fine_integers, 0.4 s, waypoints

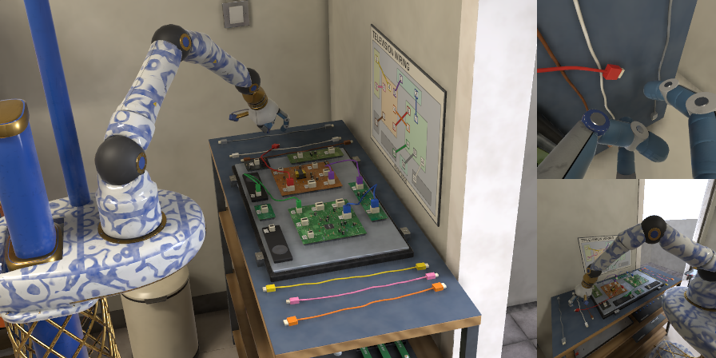R 512 515 67, 34 41 -85, 55 65 53, 41, tips 0 28 103, 25 14 147, -25 14 147. Base. Camera 109 -1515 1053, 16 86 -49, 97 -22 -6
51223,51479,6689,9765,26813,7736,4067,0,2830,10263,2487,1373,14701,-2481,1362,14679,0,0,0

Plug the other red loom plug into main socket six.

51317,52036,6030,9573,26776,7938,4072,0,2832,10257,2505,1407,14662,-2500,1376,14684,-1,3,0
